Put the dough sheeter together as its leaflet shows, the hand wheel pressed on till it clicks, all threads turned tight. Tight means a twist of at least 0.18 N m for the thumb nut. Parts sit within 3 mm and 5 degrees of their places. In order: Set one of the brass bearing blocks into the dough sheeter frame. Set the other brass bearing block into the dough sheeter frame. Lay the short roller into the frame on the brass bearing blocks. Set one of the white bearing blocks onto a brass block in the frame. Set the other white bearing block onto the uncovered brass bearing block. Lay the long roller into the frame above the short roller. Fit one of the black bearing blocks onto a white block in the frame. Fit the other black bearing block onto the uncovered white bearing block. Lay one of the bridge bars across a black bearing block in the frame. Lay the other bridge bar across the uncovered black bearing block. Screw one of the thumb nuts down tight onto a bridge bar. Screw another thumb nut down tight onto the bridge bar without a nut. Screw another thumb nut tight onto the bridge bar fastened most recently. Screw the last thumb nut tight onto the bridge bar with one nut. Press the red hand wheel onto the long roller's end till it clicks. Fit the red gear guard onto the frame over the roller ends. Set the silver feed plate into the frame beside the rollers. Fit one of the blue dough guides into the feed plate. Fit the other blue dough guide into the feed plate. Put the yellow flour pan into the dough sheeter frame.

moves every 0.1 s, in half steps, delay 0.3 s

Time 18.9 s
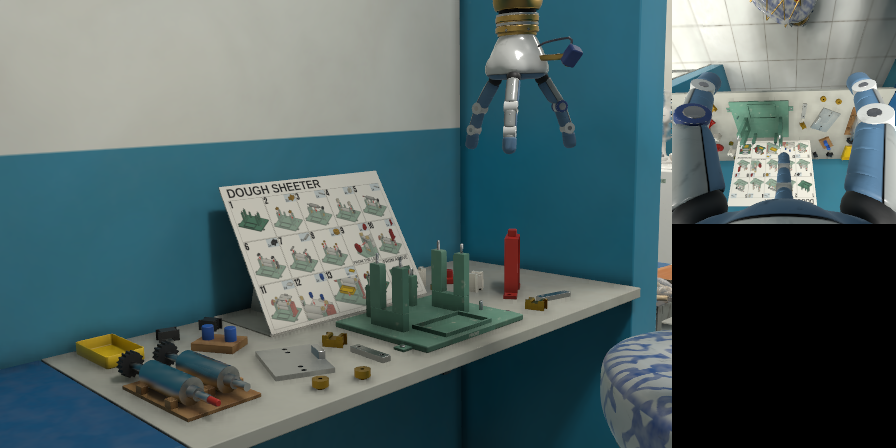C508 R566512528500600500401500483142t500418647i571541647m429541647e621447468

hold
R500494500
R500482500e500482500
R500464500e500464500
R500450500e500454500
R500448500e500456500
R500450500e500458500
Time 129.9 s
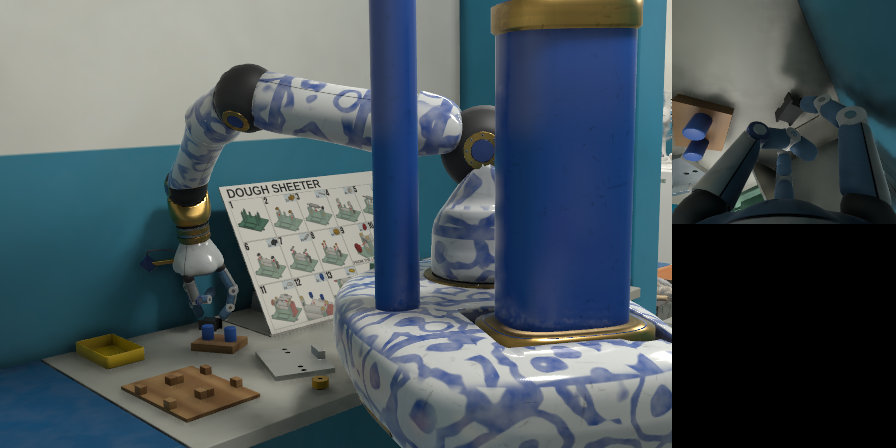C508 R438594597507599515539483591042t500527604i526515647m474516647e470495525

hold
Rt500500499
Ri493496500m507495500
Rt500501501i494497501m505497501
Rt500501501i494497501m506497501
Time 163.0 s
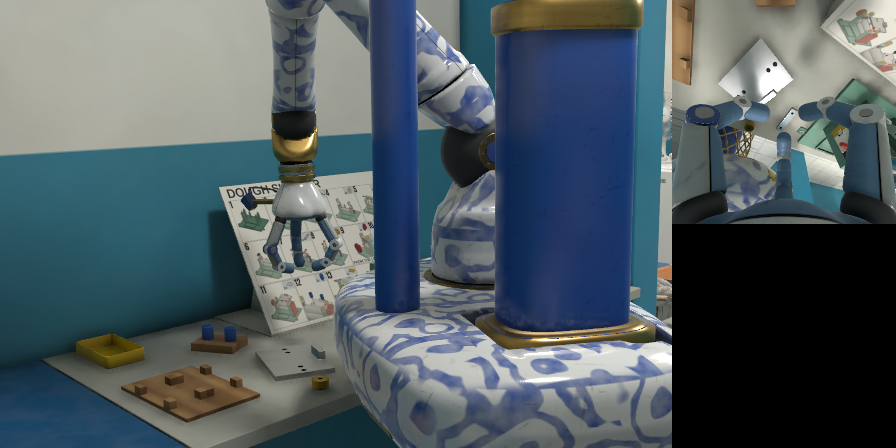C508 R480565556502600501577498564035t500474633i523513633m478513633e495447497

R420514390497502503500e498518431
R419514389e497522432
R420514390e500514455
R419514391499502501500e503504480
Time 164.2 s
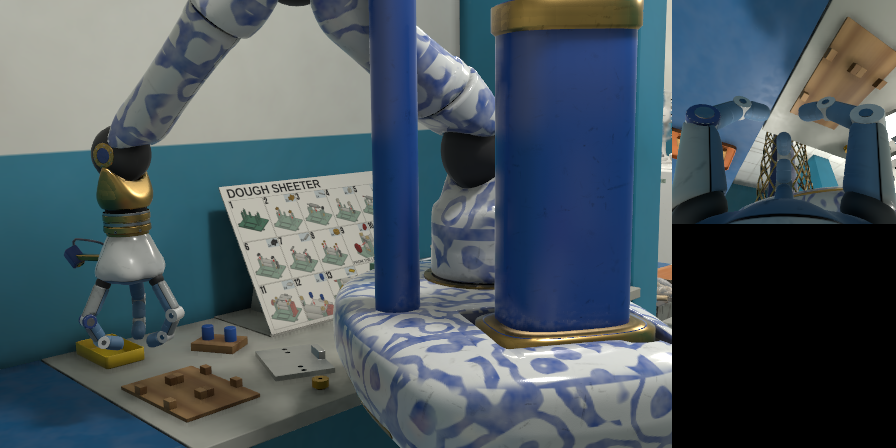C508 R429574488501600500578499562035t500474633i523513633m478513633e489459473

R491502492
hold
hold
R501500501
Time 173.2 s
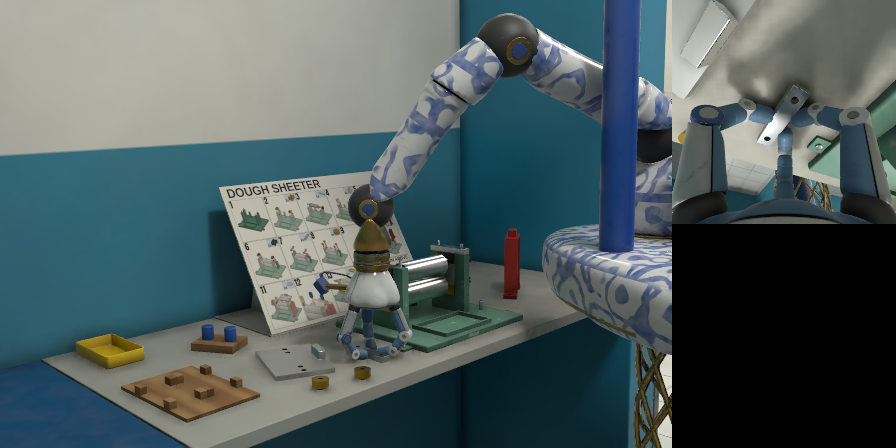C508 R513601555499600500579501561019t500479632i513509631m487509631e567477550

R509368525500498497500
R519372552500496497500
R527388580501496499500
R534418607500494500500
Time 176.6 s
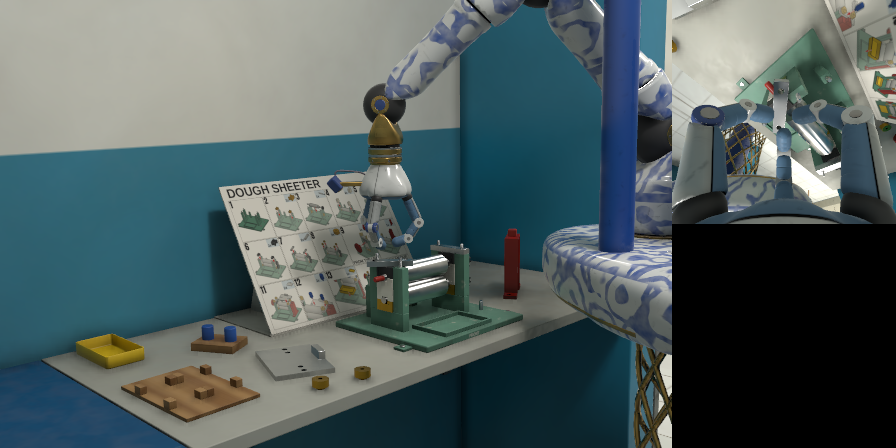C508 R521560587500600500534500594031t500475634i520512633m480511633e584449572

R494502500500478500500
hold
hold
hold
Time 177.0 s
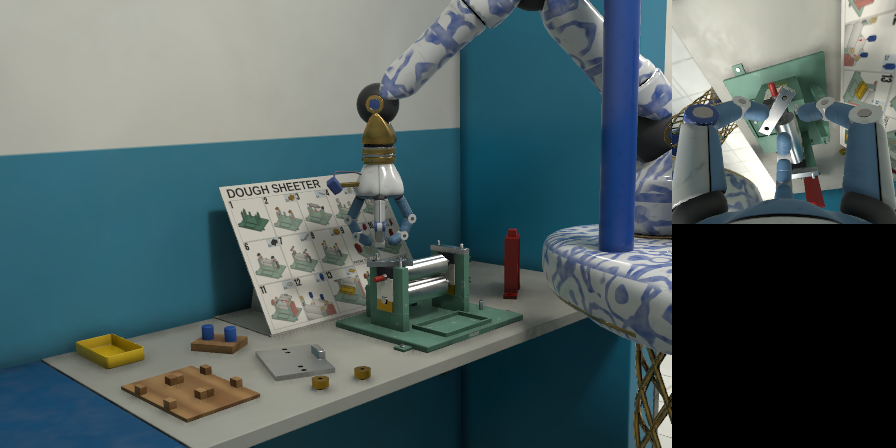C508 R519560587500600500503500600036t500474633i522513633m478513633e583449574

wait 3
R501516501
R501530501499502499500
R501536501
R500530500
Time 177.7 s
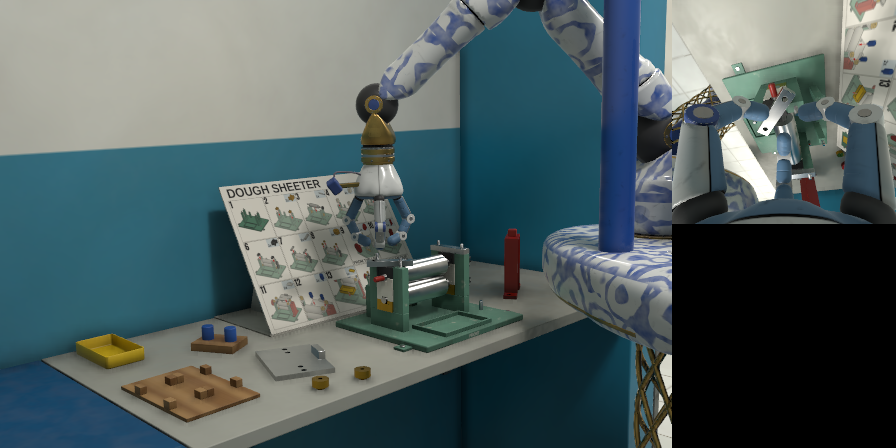C508 R519560587500600500503500600036t500474633i522513633m477513633e583450574

hold
R500504500
R500500500
hold
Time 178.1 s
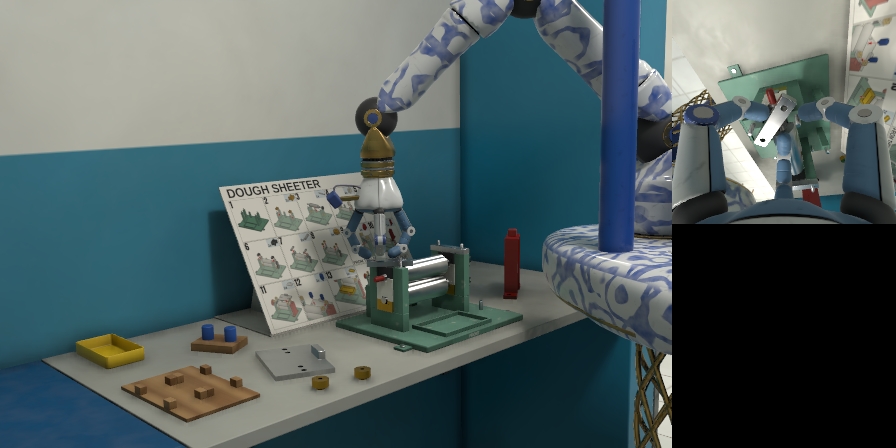C508 R519567587501600499504501600036t500474633i522513633m477513633e580453575

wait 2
R500500500
R500504500
R500506500
R501508501
R501506501
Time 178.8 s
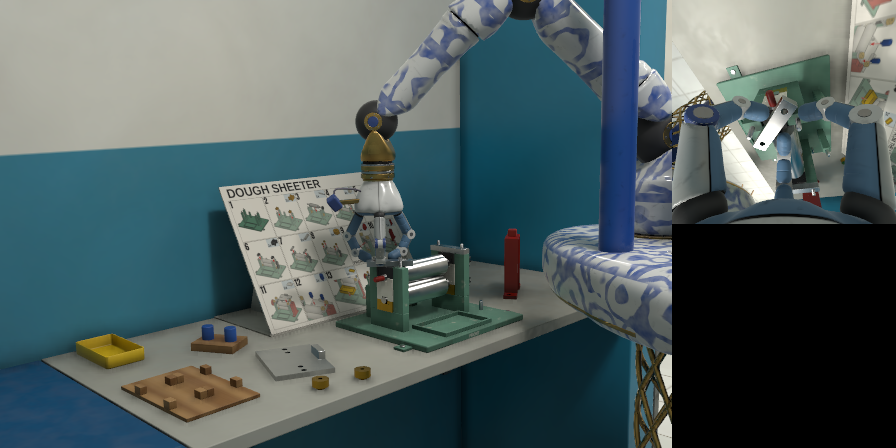C508 R519568587501600499504501600036t500474633i522513633m477513633e580453575

hold
hold
hold
Rt500507500i495497500m505497500
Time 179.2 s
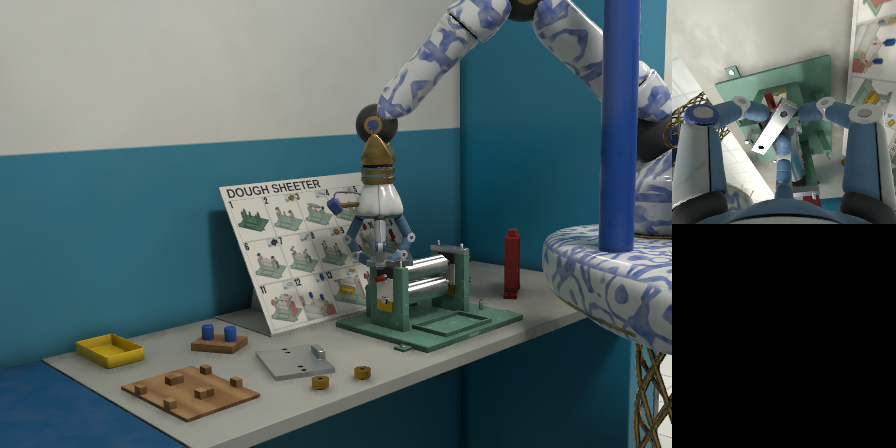C508 R519569587501600499504501600036t500474633i522513633m477513633e579453575

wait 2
Rt500498500i495497499m500500499
Rt500499499i496499498m504498498
Rt500502498i494498496m507496496
Rt500505497i493497495m508495495
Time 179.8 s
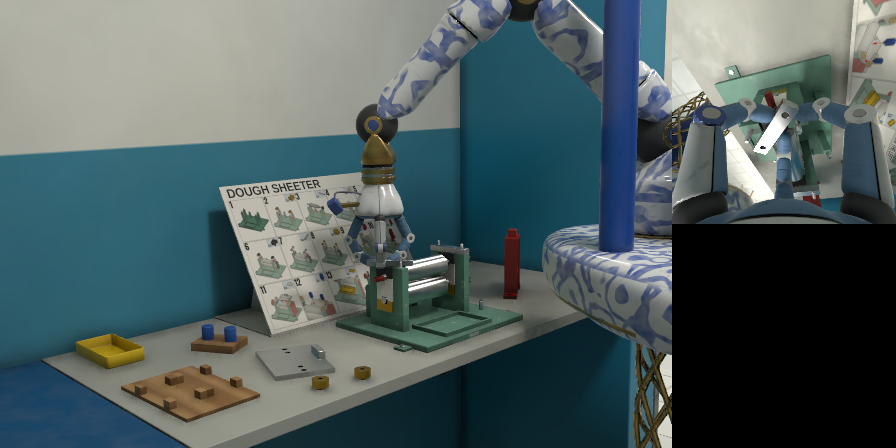C508 R519569587501600499504501600028t500479633i519511634m479512634e579453575

Rm508495495
hold
Ri494499497
Rt500502499
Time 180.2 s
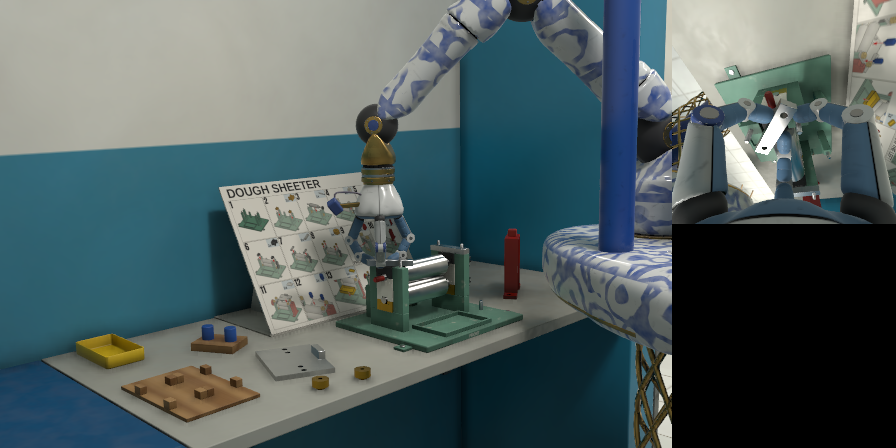C508 R519569587501600499504501600026t500479632i517508632m480512633e579453575

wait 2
R499498499
R499496499
R499494499i494500497
R499494499t500503499i496499498m508494495
R500494500i499498500m504496498
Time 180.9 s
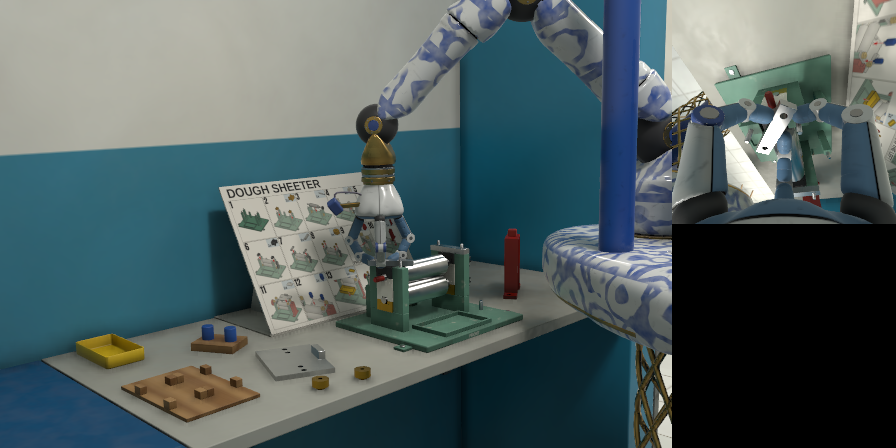C508 R519569587501600499504501600026t500479632i516509632m480513633e579453575

Ri501498501m500498500
hold
R500498500t500504498i501497500m499498500
hold
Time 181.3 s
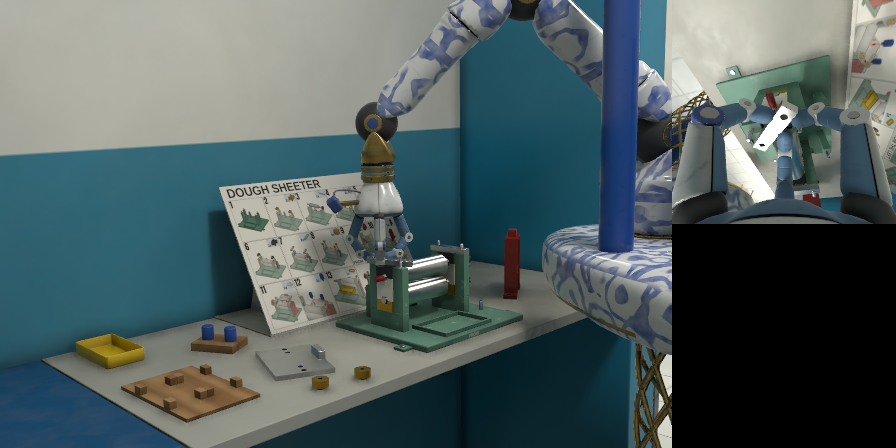C508 R519568587501600499504501600020t500479632i513509631m485510631e580453575

hold
hold
R501472501501510499500
R503450503501526496500i501496499m499498500
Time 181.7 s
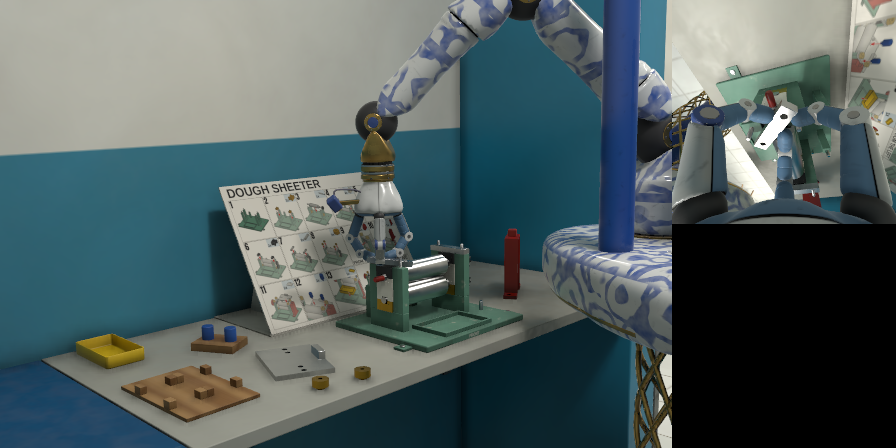C508 R519568587501600499504501600021t500479632i513509631m485510631e580453575

R504454507500550492500
R504474510500570489500t500505497m499497500
R503488511500580486500m500497500
R506496511497578486500t500506496i500495499m500496499
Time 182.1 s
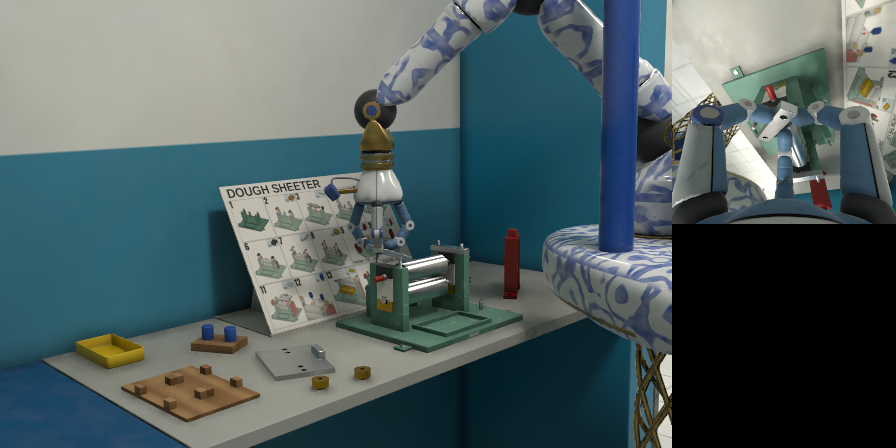C508 R519561588503600499522500597021t500479632i514509631m485510631e582451573

R506508508497562489500m501496499
R504516507499544493500
R501512504499524496500m500496499
hold
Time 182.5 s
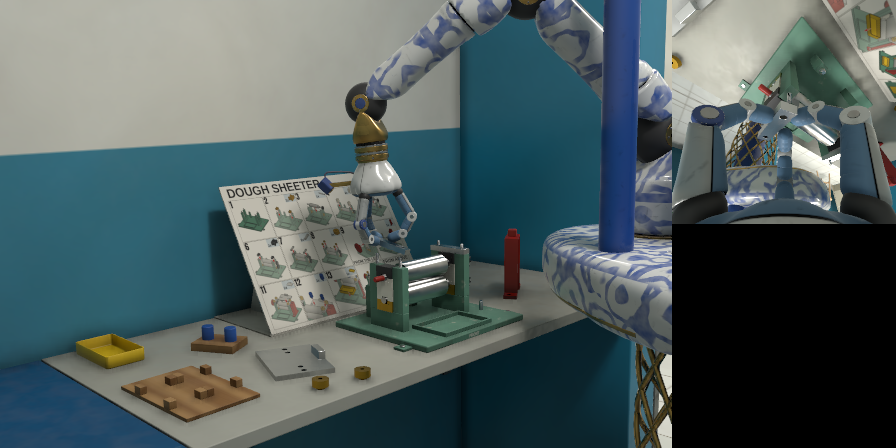C508 R520560590511599494568497573021t500479632i514508631m485510632e579454572

hold
R501500499
hold
hold
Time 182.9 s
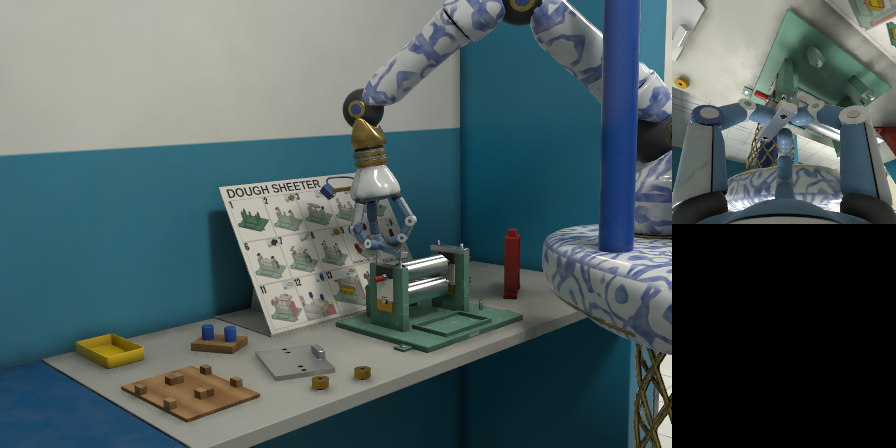C508 R521562590512599492576496565021t500479632i514508632m485510632e578455572

hold
hold
Ri499496498m499496500
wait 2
R500498500500502500500
R501498499500504500500
R504498499500506500500
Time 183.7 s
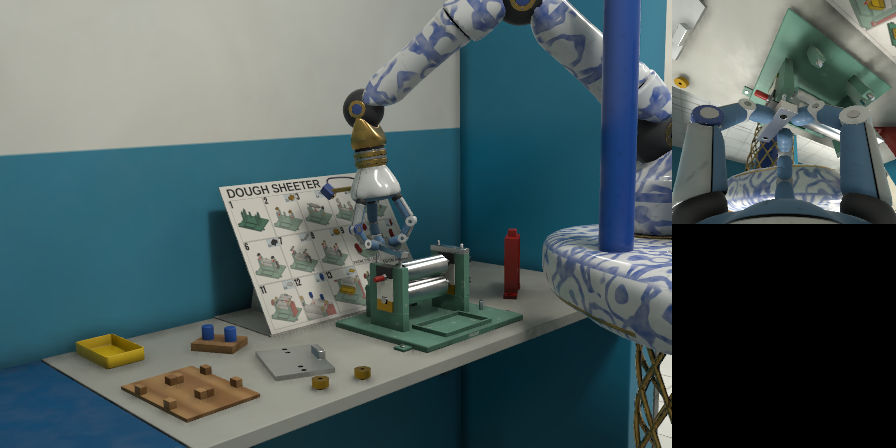C508 R521562590512599492575496565021t500479632i514508631m485510632e578455572

R506500497500506500500
hold
R501502499500502497500
R500504500500500494500
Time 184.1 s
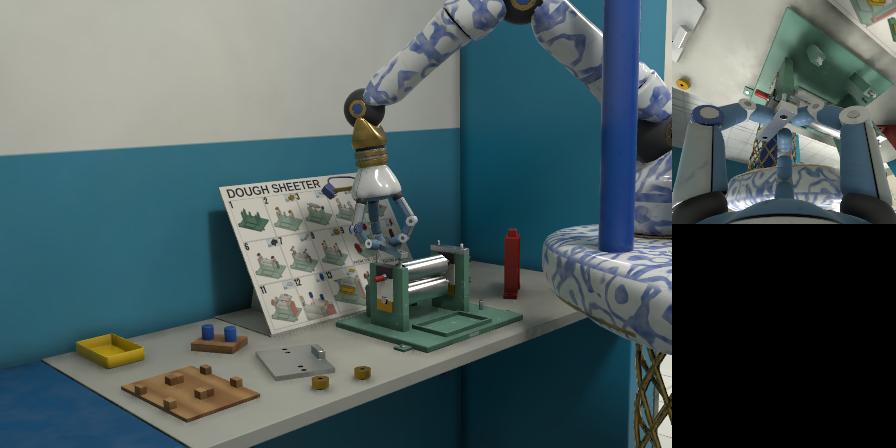C508 R521562590512599492578496563021t500479632i514508631m485510632e578454572

R499506501500500492500
R499504501500500492500
R499504501499500493500
hold
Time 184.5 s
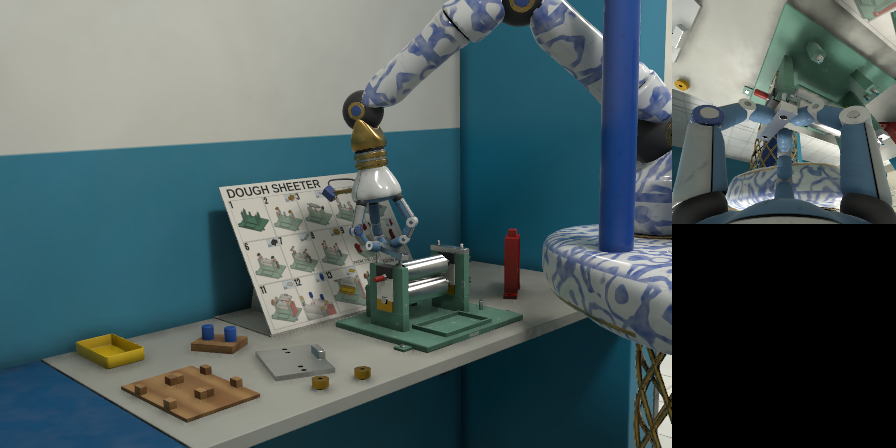C508 R521563589515598492578493562021t500479632i514509631m484510632e576456572

R500502500500500497500
hold
hold
R500498500
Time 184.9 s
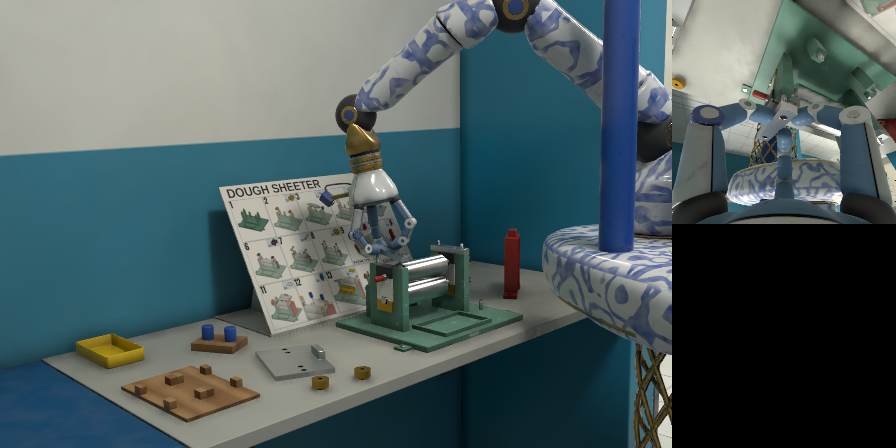C508 R521563590519598492578490562021t500479632i514509631m484510632e575458572

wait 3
R500500500
R500506500
R500510500
R500510500
R500508500499500499500
